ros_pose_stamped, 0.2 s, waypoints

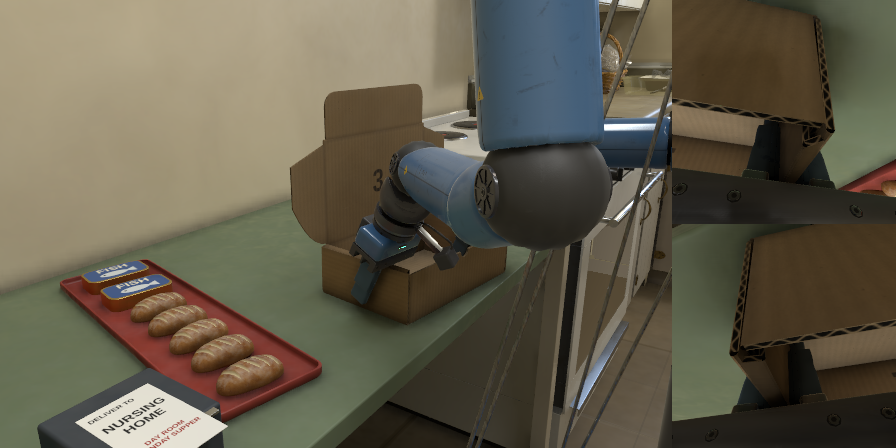R 347 -170 809, 42 0 -91, -1 100 0, 14. L 342 100 810, 43 1 -90, -1 100 0, 13. Base. Camera -216 702 1172, 69 -66 -30, -70 -71 -2
right_pose: {position: {x: 0.3470, y: -0.1700, z: 0.8089}, orientation: {x: -0.007, y: 0.976, z: 0.001, w: 0.217}}
right_gripper: {position: 0.0135}
left_pose: {position: {x: 0.3422, y: 0.1000, z: 0.8095}, orientation: {x: -0.006, y: 0.976, z: 0.003, w: 0.219}}
left_gripper: {position: 0.0128}
base: {forward: 0.0000, left: 0.0000, turn_left: 0.000}

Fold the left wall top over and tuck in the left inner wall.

right_pose: {position: {x: 0.3475, y: -0.1698, z: 0.8017}, orientation: {x: -0.006, y: 0.976, z: 0.000, w: 0.217}}
right_gripper: {position: 0.0088}
left_pose: {position: {x: 0.3423, y: 0.1000, z: 0.8013}, orientation: {x: -0.006, y: 0.976, z: 0.002, w: 0.219}}
left_gripper: {position: 0.0091}
